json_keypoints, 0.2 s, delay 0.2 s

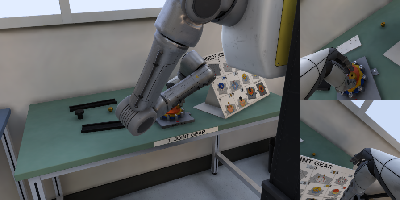R 559 -359 353, 0 0 -100, 100 0 0, 104, tips 9 -10 133, 25 112 135, 7 113 135, -11 113 131. L 482 92 80, 0 0 -100, -97 -25 0, 24, tips 15 -31 134, 25 -71 135, 7 -71 136, -11 -44 71. Base. Camera -458 552 514, 88 -30 -37, -35 -94 -5
{"right": {"points": [559.7, -359.6, 473.2, 497.6, -359.5, 353.4, 621.3, -359.5, 353.1], "thumb": [8.8, -10.0, 133.1], "index": [24.9, 112.3, 134.9], "middle": [6.5, 112.7, 135.3], "ring": [-11.4, 113.1, 131.3]}, "left": {"points": [481.3, 92.1, 200.4, 460.3, 86.9, 80.3, 503.0, 97.8, 80.5], "thumb": [15.3, -30.8, 133.8], "index": [25.2, -70.8, 135.2], "middle": [7.1, -71.3, 135.7], "ring": [-11.1, -43.7, 71.2]}, "base": [0.0, 0.0, 0.000]}

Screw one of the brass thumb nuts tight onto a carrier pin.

{"right": {"points": [559.6, -359.2, 473.4, 497.6, -359.1, 353.4, 621.3, -359.1, 353.3], "thumb": [8.8, -9.9, 133.1], "index": [24.9, 112.2, 134.9], "ring": [-11.4, 113.1, 131.4]}, "left": {"points": [482.0, 92.4, 197.3, 461.1, 87.2, 77.2, 503.5, 98.0, 77.3], "thumb": [15.8, -30.6, 133.6], "middle": [7.1, -69.3, 134.7], "ring": [-11.1, -43.7, 71.3]}, "base": [0.1, 0.0, 0.000]}
